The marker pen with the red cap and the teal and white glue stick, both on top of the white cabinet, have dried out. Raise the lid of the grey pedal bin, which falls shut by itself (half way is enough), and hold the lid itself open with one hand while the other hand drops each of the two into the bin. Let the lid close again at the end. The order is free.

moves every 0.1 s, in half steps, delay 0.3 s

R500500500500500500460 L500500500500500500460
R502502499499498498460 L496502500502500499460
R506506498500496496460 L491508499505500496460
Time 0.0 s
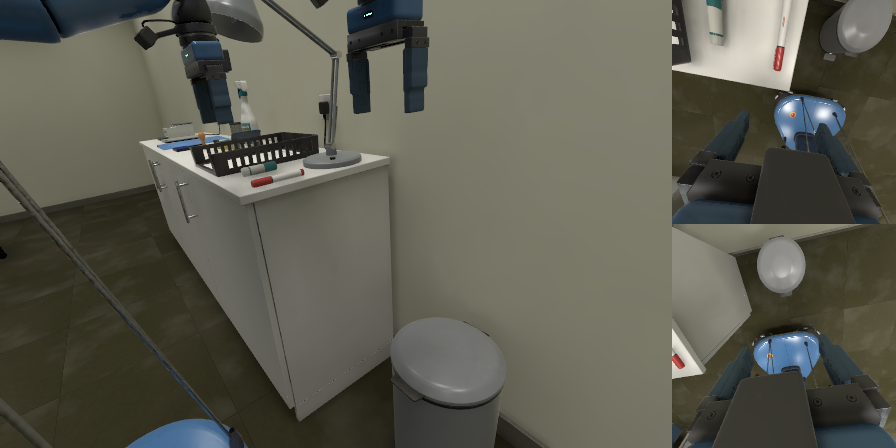C522 R514509373500600500559500419094e469454307 L437509415500600500559500419094e381463359

R511514495503490492500 L482518510510500492500
R520522491504484488466 L474530522516500487460
R528530488503480481500 L477542542518498481500
R534534488504476479500 L484550570517496478500
R538536486506472478500 L491550588517496478500
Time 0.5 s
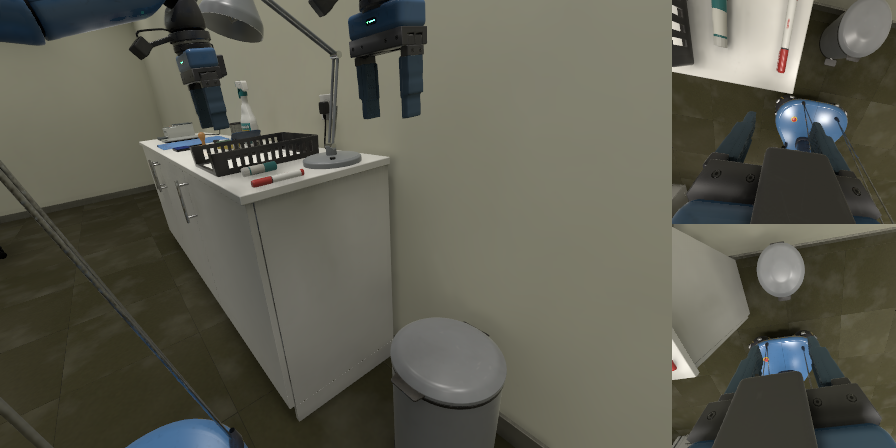C522 R517512372506600501564497424051e468455305 L434513417506600507559502419063e377463354

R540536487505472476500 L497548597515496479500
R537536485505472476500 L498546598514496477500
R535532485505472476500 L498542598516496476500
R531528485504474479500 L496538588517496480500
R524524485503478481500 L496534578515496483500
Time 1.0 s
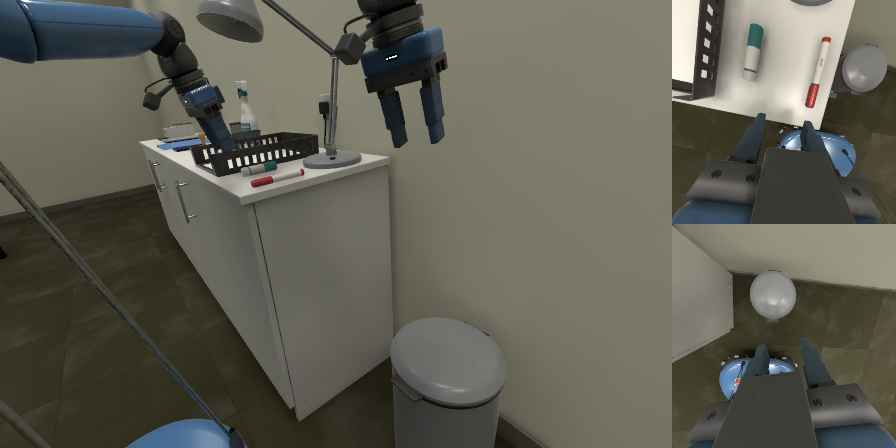C522 R527522368526596510580485442046e465458298 L431527440526594521562500422051e381463356

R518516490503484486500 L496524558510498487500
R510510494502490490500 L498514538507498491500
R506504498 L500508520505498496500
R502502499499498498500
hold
